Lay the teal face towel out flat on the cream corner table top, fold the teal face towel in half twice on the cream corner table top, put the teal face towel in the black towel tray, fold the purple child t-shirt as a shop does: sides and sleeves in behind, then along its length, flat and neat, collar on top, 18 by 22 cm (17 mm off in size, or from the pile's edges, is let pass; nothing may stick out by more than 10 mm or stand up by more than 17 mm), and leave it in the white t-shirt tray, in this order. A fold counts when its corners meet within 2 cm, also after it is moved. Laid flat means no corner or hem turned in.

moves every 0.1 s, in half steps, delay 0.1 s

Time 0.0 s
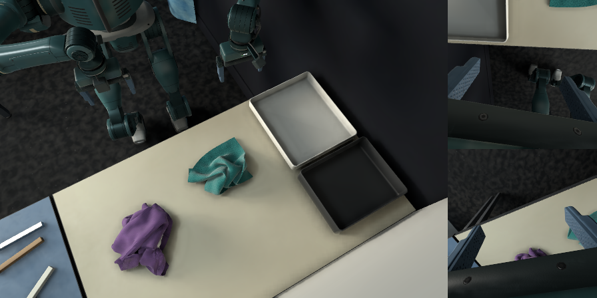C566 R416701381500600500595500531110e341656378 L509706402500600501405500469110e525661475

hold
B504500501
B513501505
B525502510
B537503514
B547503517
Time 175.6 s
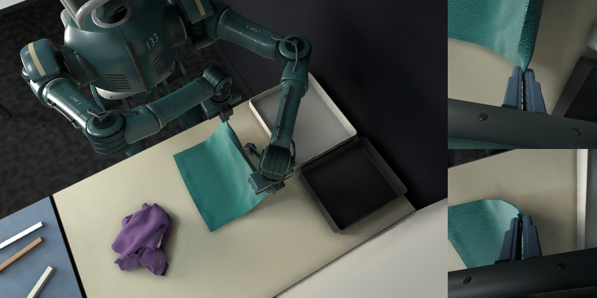C566 R496731378507600503588492547004e433662331 L527731319500600500588500547004e542674393

R489500494500500503500 L491500495
R479500491499498504500 L480502489
R466500488498498506500 L469502484
R457502483498500506500 L461504481e480494473
R455504479496500507500 L458506478
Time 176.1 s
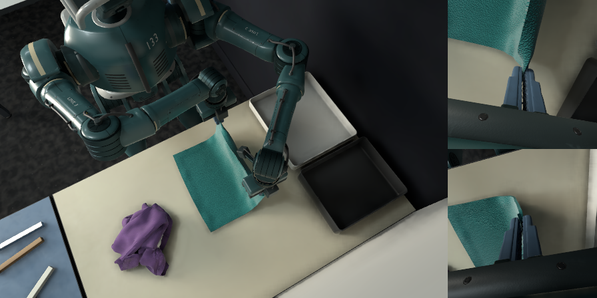C566 R490731376504600502588496548004e431662329 L522732317500600500588500547004e540674390

R454506477496500507500 L457506477500498500500
R455508479496500507500 L457508477500498503500
R457512477496500507500 L458512476499500504500
R459516477496500507500e477494484 L459516477496500505500
R459520477496500507500e479496485 L459520477495500506500
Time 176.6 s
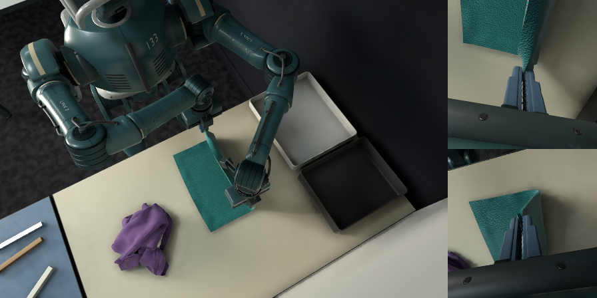C566 R478733369497600499588503547004e424660323 L510734310498600500588502547004e534675383

R460522480496500507500e480498486 L461522478495500509500
R461526481496500507500e485504487 L461526481495500509500
R466530482496500507500 L466530482495500506500
R468534482495500509500 L468534482495500506500
R470536483495500509500 L470536483495500509500
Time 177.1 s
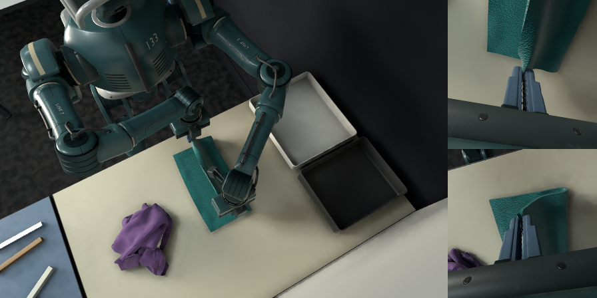C566 R467741364491599495588510547004e419661320 L499742305491599495588510547004e530680378

R472538484495500509500 L472536484495500509500
R473538486495500509500 L473538486495500509500
R473540486495500509500 L473540486494500511500
R475542487494500511500 L475540487494500511500e491522495
R479540491495500509500 L479540488495500509500
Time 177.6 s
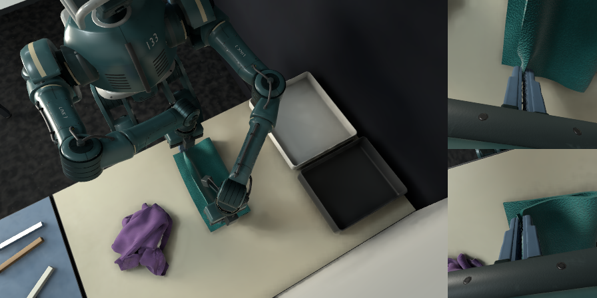C566 R460750360483598492586519547004e419665318 L492751301483598491586519547004e526688376

R485534493496500507500 L485534493496500507500
R492524494496500505500 L491526495495500506500
R497512497497500503500
L500502500
L500500500
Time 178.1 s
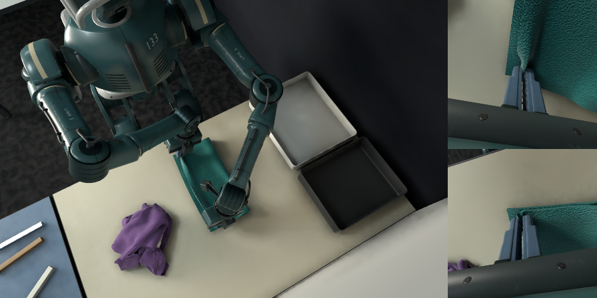C566 R457758358477597488585526546004e421670319 L488759299477597487585526546004e525693376

R500500500
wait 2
R497502500500500500514 L500500500502500501514
R497502500499500502530 L498500499502502501530
R496500499 L496500499
R494500498500500500532 L494500498500500500528
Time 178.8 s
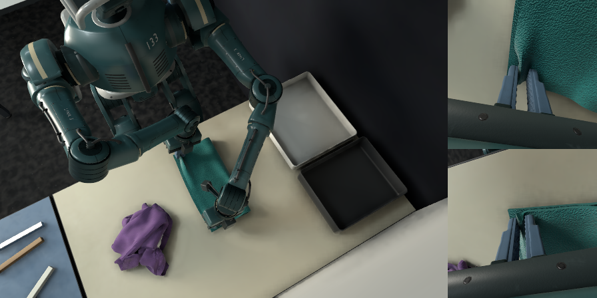C566 R456759358477597488585526546014e421670319 L488759299477597488585526545018e525693376

R494498498 L494498498
R495496496500500500516 L495496496501500498512
R497490497501500498500 L498490499
R500482500501500496500 L500482500503500497500
R503470503504500493500 L502470501504500493500
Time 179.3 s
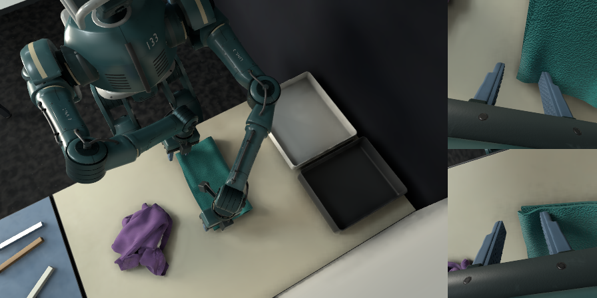C566 R455757357478597488585525546048e419669318 L487758299477597489585525545048e523692375

R506460502506500489500 L506460502505500488500
R506456502509500486500 L511456506507500485500
R506460505507500485497 L514460509509500486497
R505474504 L511474506505500491500
R502492501501500498500 L504492501
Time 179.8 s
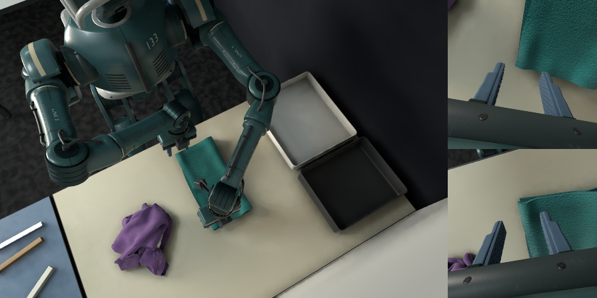C566 R456747358488599493587513547047e412663315 L489748300488599494588514546046e522685373

hold
hold
hold
hold
R502496488501508498500 L504500501502496501500
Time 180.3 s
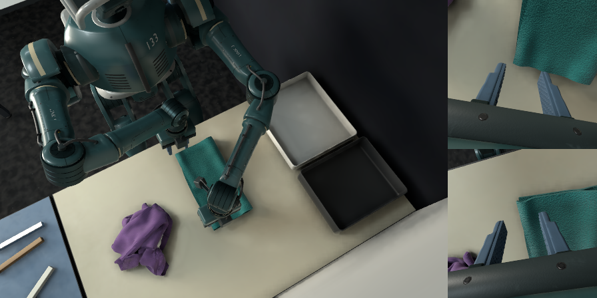C566 R456746358489599494587512547045e411663315 L490747300489599495588512547045e522684373

R502492476502516494500 L509498505502492501500
R504490464504522493500 L515494507503486503500
R506488455504528493497e460492485 L518492507502482504500e515490510
R510486451505532491500e459494487 L519494508502480504500
R508488452506532492500e459498487 L518494510505480504497
